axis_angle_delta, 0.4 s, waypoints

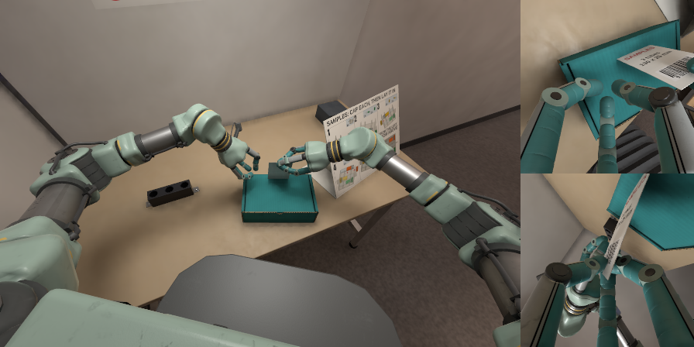R 551 35 183, 1 86 -50, -99 -7 -14, 0, tips 0 -8 146, 4 2 145, -7 5 145. L 540 133 146, 21 -44 -87, 38 -79 49, 12, tips 0 14 147, 12 -7 147, -12 -7 147. Base. Camera 103 16 665, 63 12 -77, 19 -98 0

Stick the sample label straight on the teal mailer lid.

right position: -3.2 -0.6 -2.6; rotation: -0.01 -0.98 -0.22 0.9; thumb: 0.0 1.0 -0.5; index: -1.1 -0.6 -0.7; middle: 1.1 -0.7 -0.7
left position: 0.0 0.0 0.0; gripper: 1.3; thumb: 0.0 0.0 0.0; index: 0.0 0.0 0.0; middle: 0.0 0.0 0.0
base: 0.0 0.0 0.0
